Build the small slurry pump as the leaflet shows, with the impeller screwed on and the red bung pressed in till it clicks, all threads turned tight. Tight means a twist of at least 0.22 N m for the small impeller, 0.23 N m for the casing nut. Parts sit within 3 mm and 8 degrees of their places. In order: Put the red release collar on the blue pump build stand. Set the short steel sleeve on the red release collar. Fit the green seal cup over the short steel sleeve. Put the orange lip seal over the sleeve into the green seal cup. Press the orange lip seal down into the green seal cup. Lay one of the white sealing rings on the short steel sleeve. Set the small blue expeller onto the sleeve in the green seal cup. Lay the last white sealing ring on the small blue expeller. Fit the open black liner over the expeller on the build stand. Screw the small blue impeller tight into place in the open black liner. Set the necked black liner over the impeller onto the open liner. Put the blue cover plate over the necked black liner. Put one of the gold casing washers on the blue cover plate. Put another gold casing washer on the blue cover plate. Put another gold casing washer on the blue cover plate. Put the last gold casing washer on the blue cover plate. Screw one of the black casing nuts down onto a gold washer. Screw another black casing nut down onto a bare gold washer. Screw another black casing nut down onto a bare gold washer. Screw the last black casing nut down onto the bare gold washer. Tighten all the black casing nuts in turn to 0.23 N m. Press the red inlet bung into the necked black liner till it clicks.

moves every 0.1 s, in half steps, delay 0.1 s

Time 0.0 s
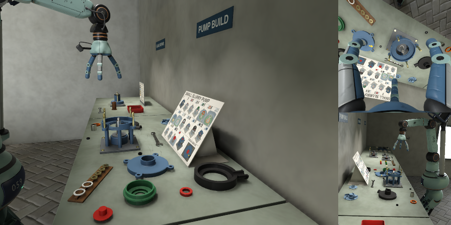C513 R426513483500600499482501598142t500418647i571541647m429541647e358442429

hold
R500492500
R503476501e500478500
R503462501e498456501
R504462500e498448501
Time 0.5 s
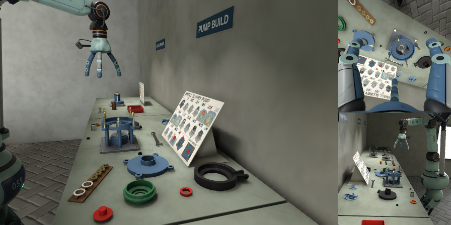C513 R426507483501600499482501598142t500418647i571541647m429541647e358437429

R504482500e498464501
R497496499
R493502499
hold
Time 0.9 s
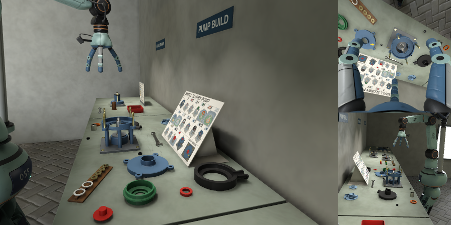C513 R426505483500600499482501598142t500418647i571541647m429541647e358432430

hold
hold
R510508493t500505500i495497500m505497500
R518516483500502500500t500512500i490494500m510494500
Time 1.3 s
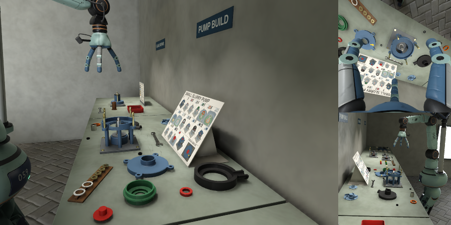C513 R427506482500600499482501598142t500419647i570540647m430540647e358433430

R532528470500506500500i490494500m510494500
R545538459500508500500t500510499i491495499m509495499
R559548451500510500500t500506500i491495500m509495500
R566554443499512498500t500506500i490495500m510495500
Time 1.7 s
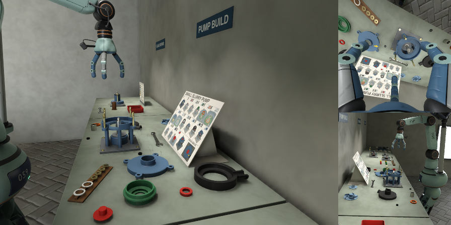C513 R434512475499600499487500599119t500432647i558534647m442534647e361433430

R568558437499514498500t500505500i490494500m510494500
R570558437499514498500t500506500i490494500m510494500
R570558437499514498500t500507500i490494500m510494500
R571558438499514498500t500508500i490494500m510494500
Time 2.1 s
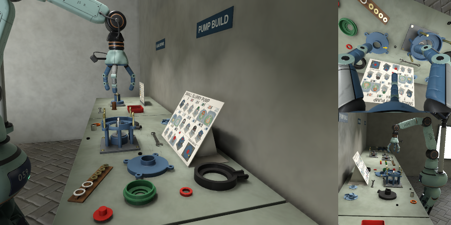C513 R451527460499600500498500600094t500440647i546526647m454526647e373437431

R571558438499514498500t500509500i490494500m510494500
R571558438499512498500t500509500i490494500m510494500
R568558437499512498500t500509500i496497500m504497500
R570558437499514498500t500509500i496498500m504498500
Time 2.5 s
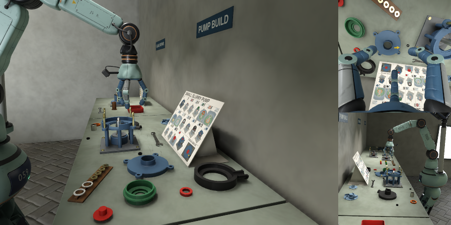C513 R466540446499600500508500600071t500451647i535520647m465520647e387444430

R571558438499514498500t500512500
R571558438499514498500t500509499i486492497m514492497
R569558439499512498500t500504500i499499500m501499500
R569558439499512498500t500510498i488493497m512493497
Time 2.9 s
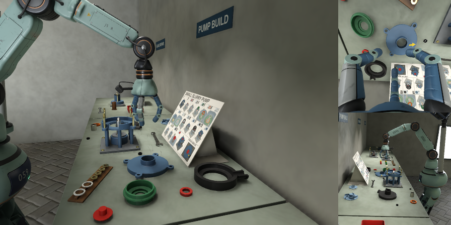C513 R481553432499600500518500598052t500461646i527516646m473516646e402454426

R571560438499514498500t500501500i505503501m495503501
R569558439499514498500
R570558437499514498500t500496501
R569558439501512497500
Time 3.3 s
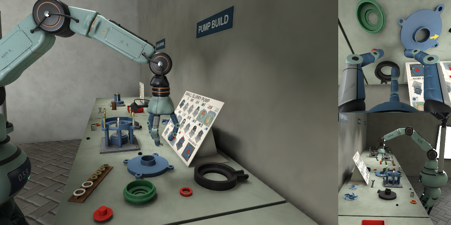C513 R496566418499600500528501596056t500463646i531518646m469518646e416469420

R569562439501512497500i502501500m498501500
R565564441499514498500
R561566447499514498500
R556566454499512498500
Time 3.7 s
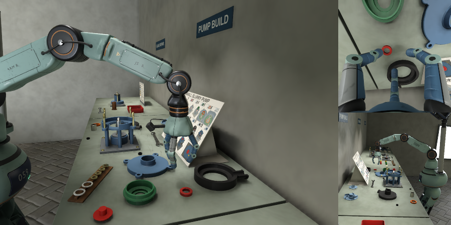C513 R510580405499600500538500593059t500462647i533519647m467519647e427491413

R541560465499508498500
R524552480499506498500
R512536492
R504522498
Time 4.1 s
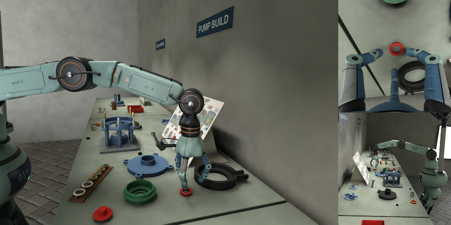C513 R516590400500600500542500591060t500462647i533519647m467519647e432507410

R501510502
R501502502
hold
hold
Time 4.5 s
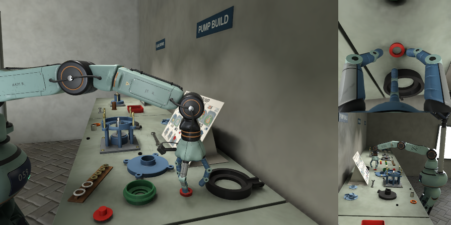C513 R516593400500600500542500591060t500462647i533519647m467519647e432509410

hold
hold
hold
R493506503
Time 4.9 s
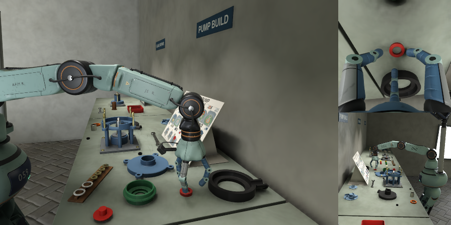C513 R516592400500600500542500591060t500462647i533519647m467519647e432509410

R485514507
R487526506
R493538503503498501500
R498534501
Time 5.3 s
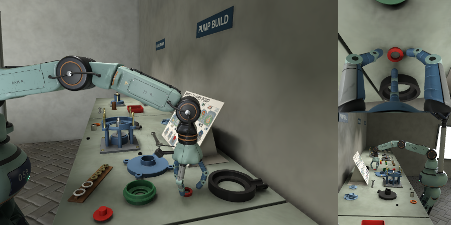C513 R514598401500600500541500591060t500462647i533519647m467519647e432508410

R500520500500500500500
R500508500
hold
hold
R500506500t500504500i496498500m504498500
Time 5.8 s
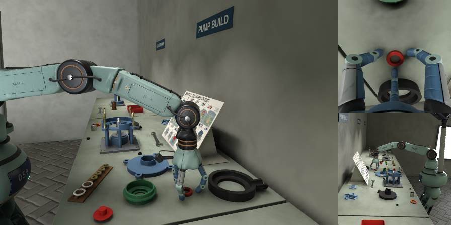C513 R514600401500600500541500591059t500462646i533519646m467519646e432509411

R500502500
Rt500505500
Rt500505500i496498500m504498500
Ri496498500m504498500
Rt500504500m504498500
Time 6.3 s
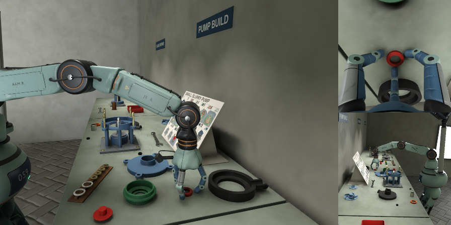C513 R514600401500600500541500591051t500467646i529517646m471517646e432509410

Rt500504500i496498500m504498500
Rt500504500i497498500m504498500
Rt500504500i497498500m504498500
Rt500504500i496498500m504498500
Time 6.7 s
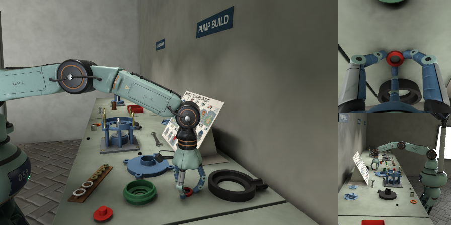C513 R514600401500600500541500591040t500472646i525514646m476514647e432509410

Rt500504500i501500500m499500500
Rt500502499i497499499m503498499
Rt500506498i492495497m508495497
Rt500509496i486492494m514492494
Rt500510496i486492494m514492494
hold
Ri487493495
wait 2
R500496500
R500488500
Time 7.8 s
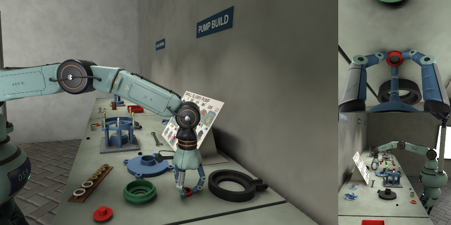C513 R514600401500600500541500591037t500474646i523513646m477513646e432509410

R498474501
R494464505
R475452518
R456444534500498500500
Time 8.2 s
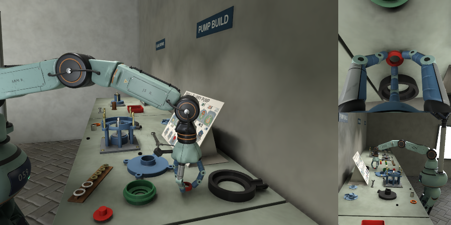C513 R512592402500600500541500591037t500474646i523513646m477513646e430500412

R437442549500496500500
R423450558500496500500
R419460562501496502500
R415466564501496502500
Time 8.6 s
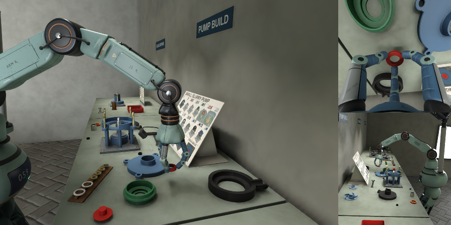C513 R499582413501600500539499592037t500474646i523513646m477513646e423480416

R416470566499496503500
R414470566499496503500
R415470568501496502500
R417470567501496502500
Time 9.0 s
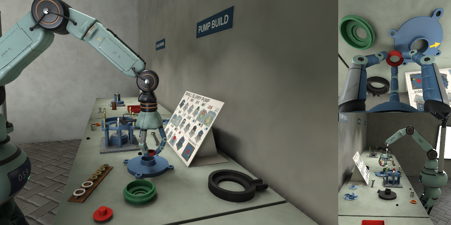C513 R478574430501600500536500593037t500474646i523513646m477513646e407459425

R421470572501494502500
R427470576
R431468579501496502500
R434468581501496502500
